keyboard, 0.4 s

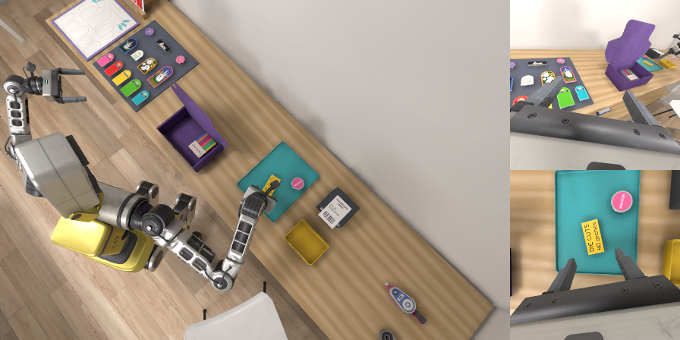R 39 1022 173, 22 91 35, 84 1 -54, 71. L -681 915 583, 93 31 20, 21 0 -98, 110. Base. Camera 1130, 0 97 25, 100 0 0

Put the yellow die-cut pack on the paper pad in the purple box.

R> d11 f25 w13
